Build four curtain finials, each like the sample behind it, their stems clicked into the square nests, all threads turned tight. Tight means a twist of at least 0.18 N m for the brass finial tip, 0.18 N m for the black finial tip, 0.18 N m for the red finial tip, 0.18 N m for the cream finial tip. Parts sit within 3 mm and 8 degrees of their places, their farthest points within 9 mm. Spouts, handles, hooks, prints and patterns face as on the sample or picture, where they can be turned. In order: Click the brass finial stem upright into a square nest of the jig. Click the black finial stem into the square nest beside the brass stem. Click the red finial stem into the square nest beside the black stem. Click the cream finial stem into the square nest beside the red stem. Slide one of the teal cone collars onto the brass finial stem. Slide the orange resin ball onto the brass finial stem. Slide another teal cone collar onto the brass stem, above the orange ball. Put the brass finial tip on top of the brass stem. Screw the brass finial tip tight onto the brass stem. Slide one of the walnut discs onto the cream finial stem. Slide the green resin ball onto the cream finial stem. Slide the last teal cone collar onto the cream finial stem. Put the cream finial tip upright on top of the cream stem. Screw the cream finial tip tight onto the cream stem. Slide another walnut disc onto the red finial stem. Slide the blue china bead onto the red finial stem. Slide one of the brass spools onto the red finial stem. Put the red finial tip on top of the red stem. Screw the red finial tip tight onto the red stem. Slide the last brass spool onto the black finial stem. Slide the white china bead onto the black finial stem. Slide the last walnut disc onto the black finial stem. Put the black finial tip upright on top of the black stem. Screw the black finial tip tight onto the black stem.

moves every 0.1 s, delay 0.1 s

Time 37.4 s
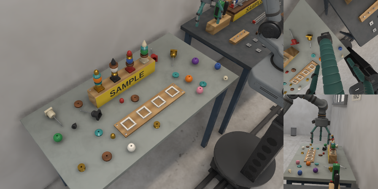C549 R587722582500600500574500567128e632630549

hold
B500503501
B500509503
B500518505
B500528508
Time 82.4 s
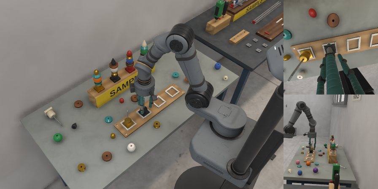C549 R500775468500600500528500596053e532654453

R500476500501502500500
R500461500502504500500
R500453500502505501500
R504450504502506501500
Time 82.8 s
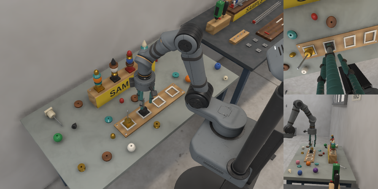C549 R499760468498600503532498595053e544650448

R510453511502507500500
R519464521502508500500
R529480531501507500500
R535492537501506500500
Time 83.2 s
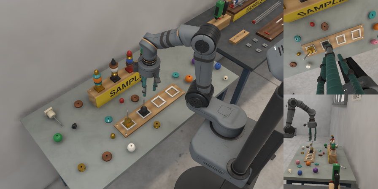C549 R505745474497600506541496591053e554648445

R537498539502506500500
R537500539502507500500
R535500539502506500500
R533501541503506500500
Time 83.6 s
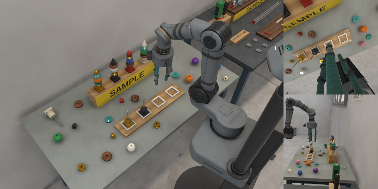C549 R523743493497600508550494586053e565648450

R531503543503506501500
R526505546503507501500
R521507549502507500500
R513509550503507500500
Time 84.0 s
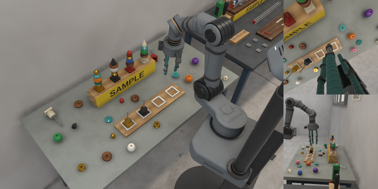C549 R535745513497599511558493581053e567648460

R507512551503507501500
R500513550503507501500
R493514551504507501500
R486516550504506501500
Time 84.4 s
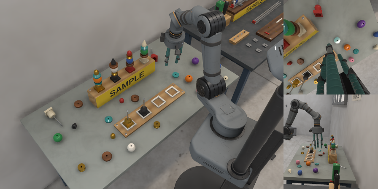C549 R536750533497599514566491575053e564651473

R481517547503506501500
R479517546503506501500
R478517545504505501500
R477518546504505502500
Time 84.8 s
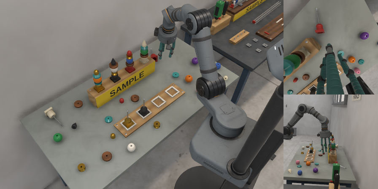C549 R528759556498598518573489568053e553663494

R476518545503506502500
R477517545503506501500
R477516544504505501500
R480518538504505502500
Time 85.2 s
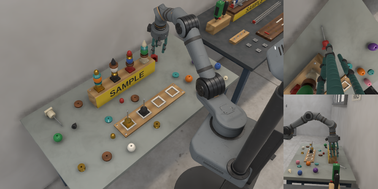C549 R519766575499598521579488561053e546682508

R484523527503504502500
R489522517503503501500
R493512508502502501500
R496503502
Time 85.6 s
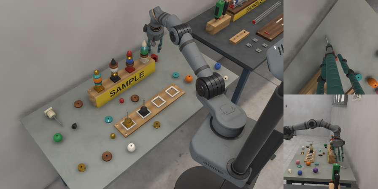C549 R515775584498597523582488556053e542695514

hold
hold
hold
hold
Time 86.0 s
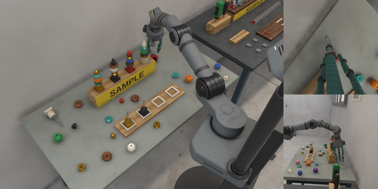C549 R515775584498597524582488556053e542695514

hold
R499499500
hold
R499500500
hold
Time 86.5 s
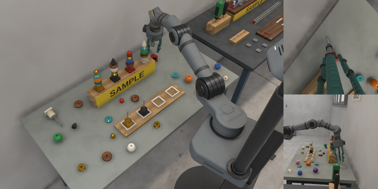C549 R514774584498597524582488556053e542695514

hold
R501510501500499500504
R501520501500497500500
R501524502500496500500
R501521502500497500500
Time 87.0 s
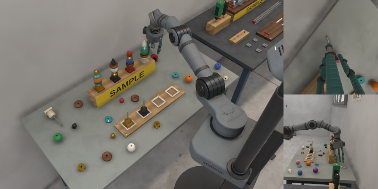C549 R514779584497597524581488558057e542696514

R501513501
hold
hold
hold
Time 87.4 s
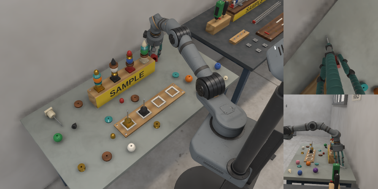C549 R515785584497597524579488560057e542699515

R500501500500499500478
hold
hold
hold
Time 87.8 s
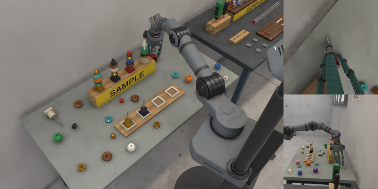C549 R515785584497597524579488560051e542699515

hold
hold
hold
R500497499500501500500
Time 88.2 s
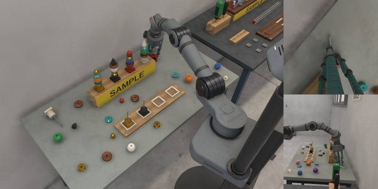C549 R515785584497597523579488560043e542699515

R505488494500504500500
R512480486500506500500
R522480475500508500500
R530486466500509500500
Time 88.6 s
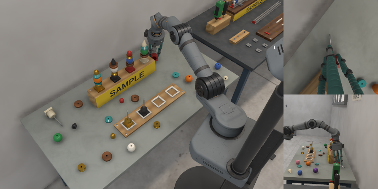C549 R518780580498597524582488555043e545686511

R534490460499509499500
R536492457498509499500
R536492458498509499500
R536492458498510499500
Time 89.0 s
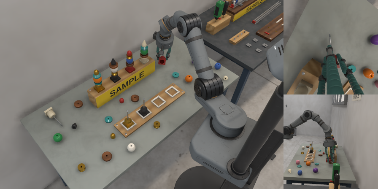C549 R533775564500597526589488543043e552668499

R536492457498510499500
R535491457498510499500
R527491454498511499500
R516491452498513499500
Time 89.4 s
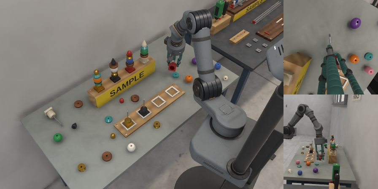C549 R548771545504597525595489529043e558657485

R493493457498515498500
R469496466498515498500
R453499477499512499500
R448501484499510499500
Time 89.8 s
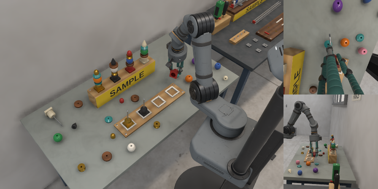C549 R541769529510597522599488509043e549655474

R452510488500511500500
R456521490500511501500
R469530493500510501500
R485533496500508501500
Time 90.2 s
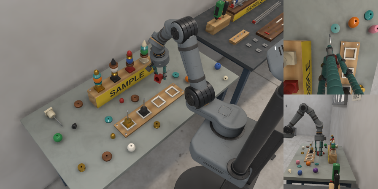C549 R521775524514597520599487493043e533662476

R496526499500505501500
R500513500
R501505500
R501503500
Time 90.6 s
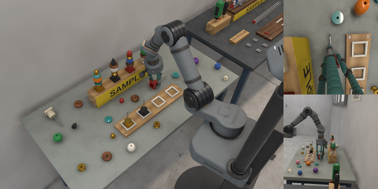C549 R519784523515597519598488486043e529667479

hold
hold
R500500500500500500513
hold
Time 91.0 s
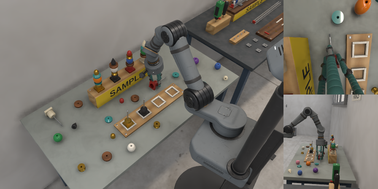C549 R519785523515597519598488487043e529667479

hold
hold
R500499500
R500487500498500502500
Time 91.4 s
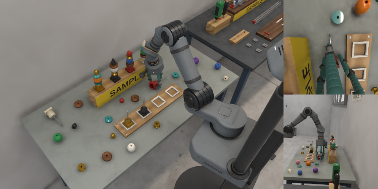C549 R519785523515597519598488487056e529667479

R501472501495500504500
R510473512491500506500
R521486526489500508500
R525499535489500509500
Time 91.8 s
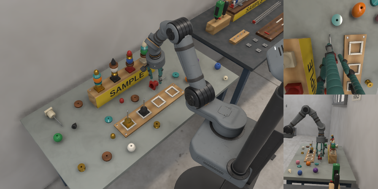C549 R522776526509599511599493487056e540663484

R524507533491500507500
R515506520495500504500
R505502507
hold
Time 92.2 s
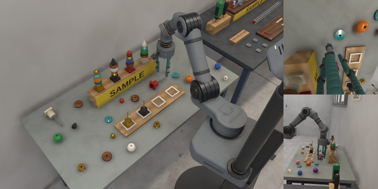C549 R530777538500600499599500488056e547667495

hold
hold
R501500501
hold
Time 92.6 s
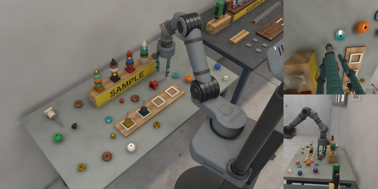C549 R530777538500600500599500488056e547667495

R501500500
hold
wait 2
R504502498500507500466
R507506496500512500500
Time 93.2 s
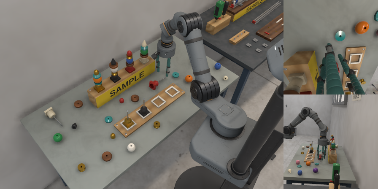C549 R530777538500600500599500486056e548667495

R507512496500509500500
R503518498
R501522499
R500522500
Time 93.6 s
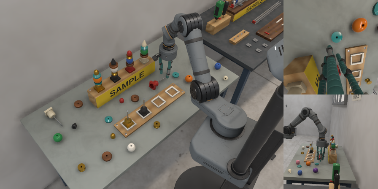C549 R533784536500600500597500476031e547670497

R500516500
R500508500
R500504500
hold
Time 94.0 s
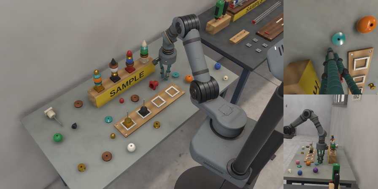C549 R533789536500600500597500476022e546672499

hold
R500504500500500500490
R500504500500500500490
R500504500500500500490
R500504501500500500479
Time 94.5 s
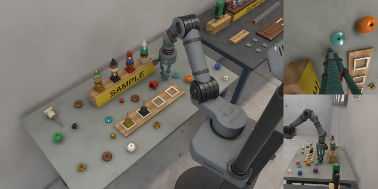C549 R533789536500600500597500476021e546672499

hold
hold
hold
hold
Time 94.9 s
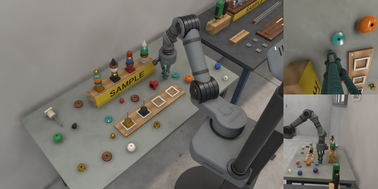C549 R533789536500600500597500476007e546672499

hold
hold
R500497500501500499500
R499489499503500497500
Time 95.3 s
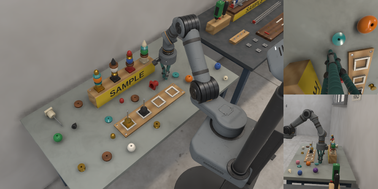C549 R533789536500600500597500476007e546671498

R497479498505500495500
R495472495505500494500
R493470492505500494500
R490469489505500495500
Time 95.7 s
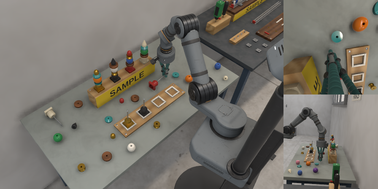C549 R532781535506600507597496476007e544667491

R486469485505500495500
R482471481504500494500
R479475479504500494500
R477480477505500495500
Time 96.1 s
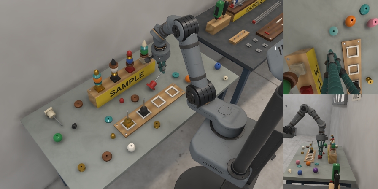C549 R525767528515598516596489475007e538659474

R478486476505500495500
R478491477504500495500
R479496479504500495500
R482500482505500495500
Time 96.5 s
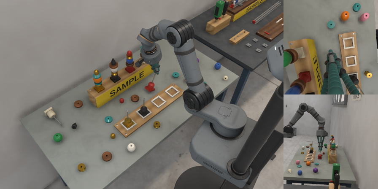C549 R515761518523594524595484474007e530658463

R488501487504500496500
R495502493
hold
hold
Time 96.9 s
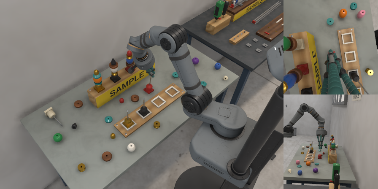C549 R511760514527592529594481473007e527659460

hold
R500500500500500500500
hold
R500500500500500500500
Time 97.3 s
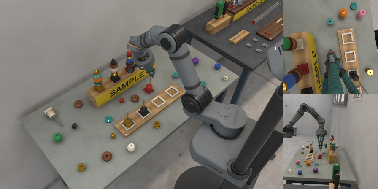C549 R511760514527592529594481473007e527659460

hold
R500500500500500500517
hold
hold
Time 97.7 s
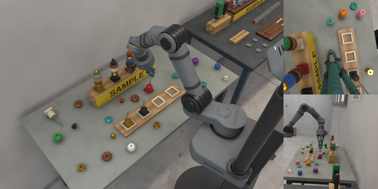C549 R511760514527592529594481473011e527659460

hold
hold
hold
R499501499498500501500
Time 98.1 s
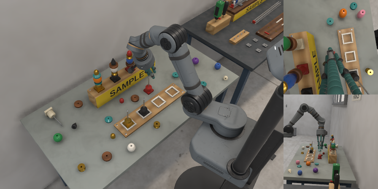C549 R511760514527592529594481473024e527659460

R495504494495500504500
R491506491493500507500
R490505490492500508500
R491504491492500508500
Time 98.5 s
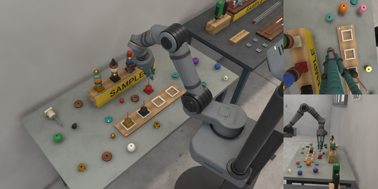C549 R508762511521595522595485474024e529658462

R494505494493500507500
R497506496493500507500
R498506498492500507500
R498510499492500508500
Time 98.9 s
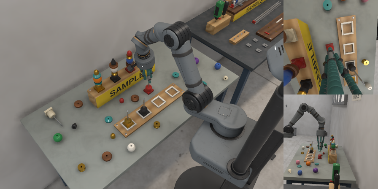C549 R506764508511599511597492476024e532658465

R499519500492500508500
R500526500493500507500
R501526500
R501521500
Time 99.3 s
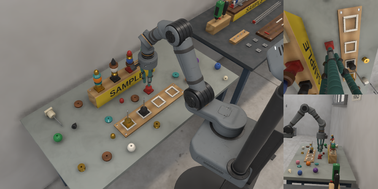C549 R505772508501600501597499476024e533660472

R499510499
hold
hold
hold
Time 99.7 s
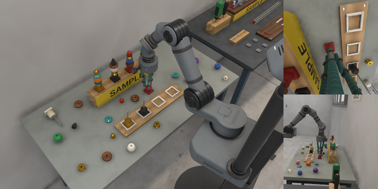C549 R505777508500600500597500476024e531662474

hold
R503500504
R505500507
R504500505
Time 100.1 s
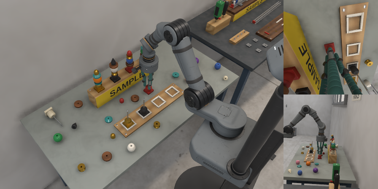C549 R507777509500600500597500476024e532662475

hold
R500500500
hold
R500500500500500500476
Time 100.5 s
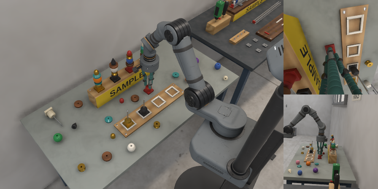C549 R507777510500600500597500476024e532663476

R500500500
hold
hold
hold
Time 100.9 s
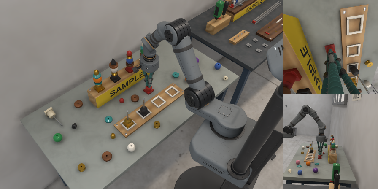C549 R507777510500600500597500476007e532663476

hold
hold
hold
R501498500
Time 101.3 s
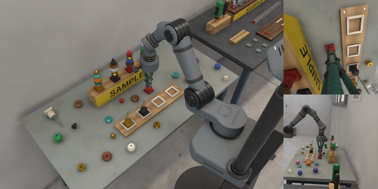C549 R507777510500600500597500476005e532663476

R502490497500501500500
R504481492500502500500
R511483479500502500500
R518489468500502500500
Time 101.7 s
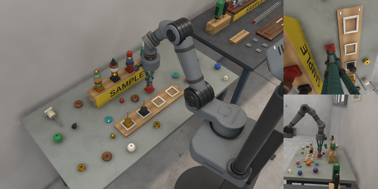C549 R509772505500600500597500474005e536658470

R520494463499502500500
R520496463499502499500
R518498468499502499500
R515499474
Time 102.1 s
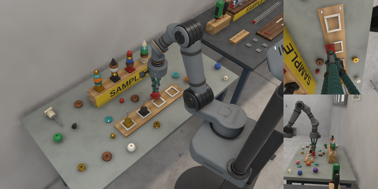C549 R518770490499600500596501471005e542652458

R508499484499501499500
hold
hold
hold
